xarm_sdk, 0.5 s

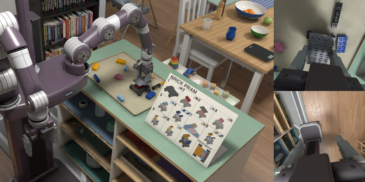R 349 -219 267, 0 0 -100, 0 -100 0, 94. L 117 600 82, -1 -2 -100, 99 -12 -1, 63. Base. Camera 1178 -671 1283, -51 60 -61, 70 71 11
right.set_servo_cartesian([349.3, -219.0, 266.7, -179.9, -0.2, 0.0])
right.set_gripper_position(850)
left.set_servo_cartesian([117.0, 600.0, 82.1, -179.5, 0.9, 83.3])
left.set_gripper_position(567)
base.move(0.0, 0.0, 0.0)

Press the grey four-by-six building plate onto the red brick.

right.set_servo_cartesian([349.1, -219.2, 266.7, -179.9, -0.2, 0.0])
left.set_servo_cartesian([116.7, 601.0, 80.2, -179.5, 0.8, 83.5])
left.set_gripper_position(479)
